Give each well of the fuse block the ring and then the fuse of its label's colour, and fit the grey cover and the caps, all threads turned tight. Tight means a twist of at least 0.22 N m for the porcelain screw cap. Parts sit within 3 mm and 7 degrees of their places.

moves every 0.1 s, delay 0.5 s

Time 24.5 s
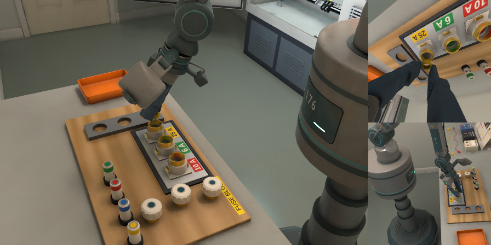C537 R475619418460591501471488405020e523467416

hold
hold
hold
hold
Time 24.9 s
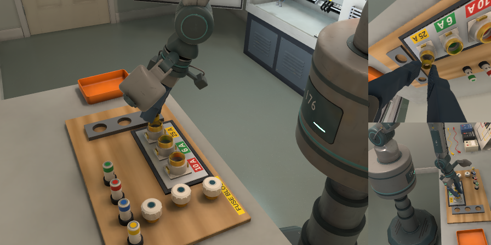C537 R475621418460591501471488405020e521469416

R501501499
R501503498
R500504498
R500504499
hold
R501501500
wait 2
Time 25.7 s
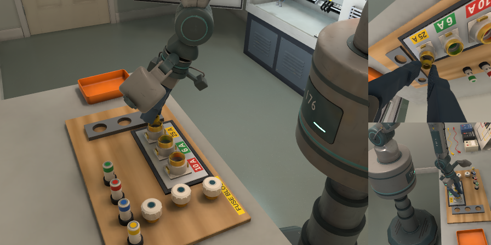C537 R475622417460591501471488405020e521470416

hold
R501499499500500500510
R501499499500500500507
hold
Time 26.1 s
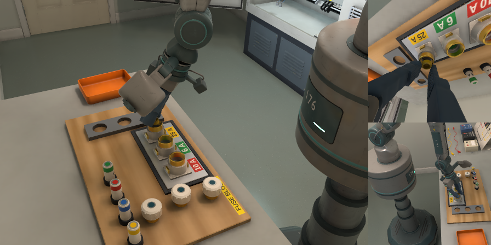C537 R474623417460591501471488405020e520471416

hold
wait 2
R499494496500498501500
R497490491500496502500
R493486483501493504500
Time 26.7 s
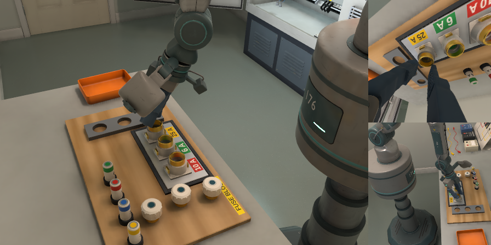C537 R474623417460591501471488405027e520471416

R488485475502490505503
R483487467503487506500
R481491462504485507500
R481495460504484508500
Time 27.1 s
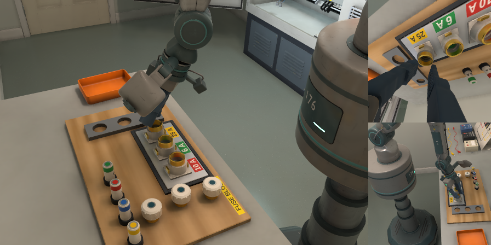C537 R474622416459591500473488405027e520471416

R481497460503484509500
R481498461503485509500
R482498462503486508500
R484498466503488507500
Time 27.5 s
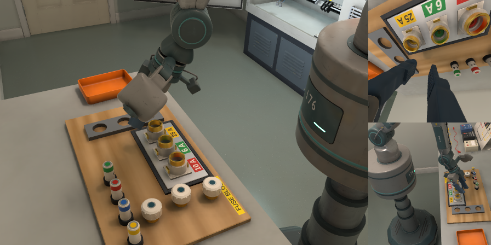C537 R468617405453588497488490401030e522468410

R487499473502490506500
R492501483501493504500
R496503491500496502500
R498503496
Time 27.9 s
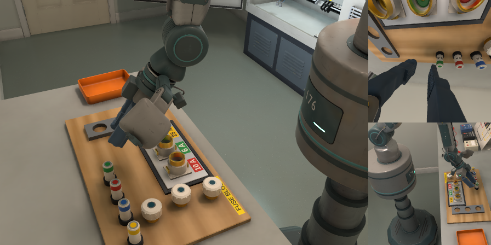C537 R459616389444582490511496401030e521471401

R500503499
R501503500500500501500
R501502501
hold
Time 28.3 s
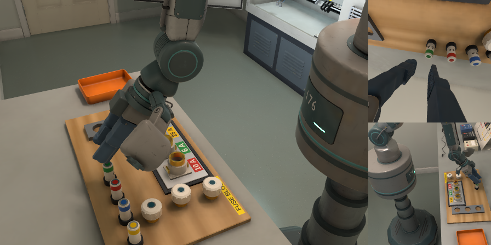C537 R454617379440579485524500403030e519475395

R501499501
R501499500
hold
R501499500
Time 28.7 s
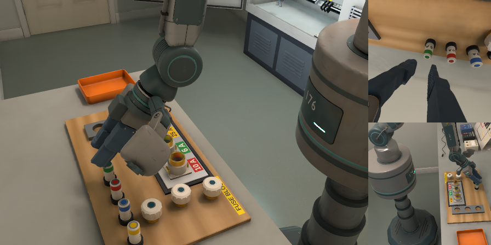C537 R454619378439578485524500403030e518477394

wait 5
R501502501
R501506501
R501510501
R501511501
R501510502
R500508502
